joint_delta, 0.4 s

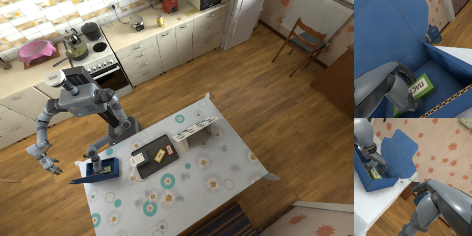R joints -8 56 6 132 57 -60 6, 514 -300 168, 21 10 -97, 88 41 23, 96, tips 17 -13 122, 29 106 123, 6 107 124, -13 40 67. L joints 34 19 -55 93 1 -78 66, 589 -13 30, 8 1 -100, -100 0 -8, 46, tips 16 -14 123, 26 -76 124, 6 -78 124, -14 -43 56. Torso joints 595. Base. Camera 936 695 1403, -45 4 -89, 22 97 -7

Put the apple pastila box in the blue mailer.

R501500499499500500500500t500500500i500500500m500499500r500500500 L505502504502520491492513t500508500i501490501m500490501r500501503 B500500500
